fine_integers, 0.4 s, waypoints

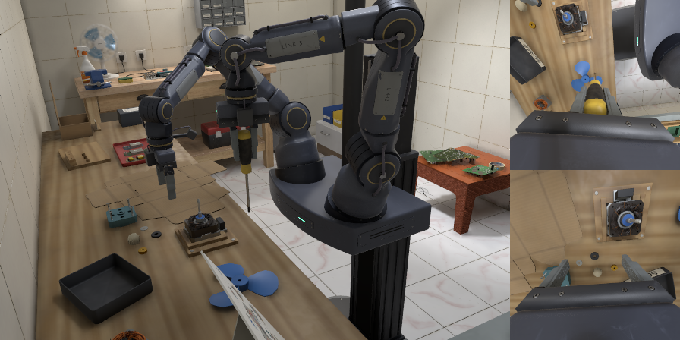R 499 -138 145, 0 0 -100, 1 100 0, 100. L 367 130 302, 0 0 -100, -97 25 0, 29. Base. Camera 727 977 640, -38 -84 -38, -90 43 -5
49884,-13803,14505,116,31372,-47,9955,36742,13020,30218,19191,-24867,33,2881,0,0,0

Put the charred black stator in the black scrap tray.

43542,-5774,15380,-6,31448,43,9954,36726,13034,30254,19196,-24873,32,0,2,-6,-3
